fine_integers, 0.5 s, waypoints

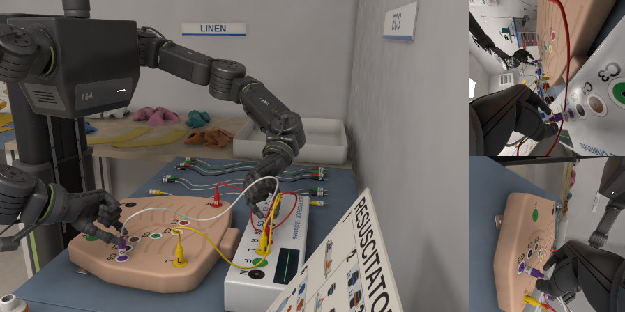R 418 -288 87, 71 33 -62, -42 91 1, 9, tips 13 24 104, 13 55 105, 5 36 58, -8 35 52, -18 34 47. L 628 -108 104, 54 -55 -63, 71 70 0, 9, tips 13 -24 104, 13 -54 105, 5 -37 56, -8 -35 50, -18 -34 45. Base. Camera 883 -740 431, -44 85 -30, 89 46 0
41783,-28819,8736,-4823,21999,2419,912,1262,2409,10433,1251,5521,10498,526,3640,5797,-841,3463,5223,-1827,3385,4739,62758,-10830,10361,8806,21147,-4218,935,1289,-2394,10429,1312,-5436,10546,549,-3741,5606,-823,-3503,4991,-1843,-3423,4523,0,0,0

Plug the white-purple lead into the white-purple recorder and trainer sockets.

41778,-28734,8583,-4825,21992,2424,328,1261,2818,10433,1256,5079,10502,545,3702,6238,-838,3424,5513,-1752,3258,5004,62735,-10825,10355,8805,21146,-4220,175,1288,-2877,10436,1313,-4936,10546,552,-3647,6240,-816,-3425,5581,-1803,-3229,5040,-1,11,-2
